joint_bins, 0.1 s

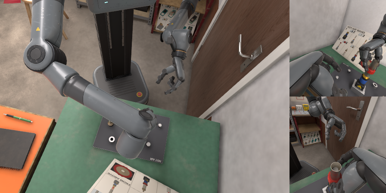R joints 61 33 -56 69 109 -91 -47, 527 -65 158, -46 -14 -88, -17 98 -7, 18, tips 17 22 123, 26 69 125, 6 45 63, -14 43 57. L joints -18 43 -36 135 -6 -35 96, 434 81 167, 24 -75 -62, -95 -30 0, 28, tips 17 -16 123, 26 -76 125, 6 -44 74, -13 -40 66. Torso joints 696. Camera 744 -187 864, -37 22 -90, 33 94 10

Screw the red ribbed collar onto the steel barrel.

135 113 122 110 122 112 100 7 128 128 128 128 128 128 128 128 128 128 128 128 128 128 128 128 128 128 128 74 128 128 128 128 128 128 128 128 128 128 128 128 128
